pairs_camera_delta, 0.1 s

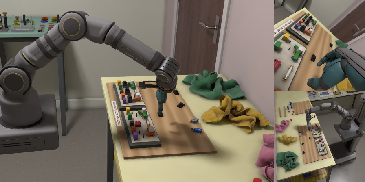R 85 59 1260, -4 90 43, 12 -42 90, 24, tips 13 14 104, 13 65 105, 5 36 62. Base. Camera 676, 4 -90 -43

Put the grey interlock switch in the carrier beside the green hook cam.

position x=+52 y=-3 z=+13 rotation rx=-0.5 ry=+10.1 rz=+4.5 grip=-1 thumb thumb_x=+0 thumb_y=+0 thumb_z=+0 middle middle_x=+0 middle_y=+0 middle_z=+0 | base forward=+0 left=+0 turn_left=+0.0
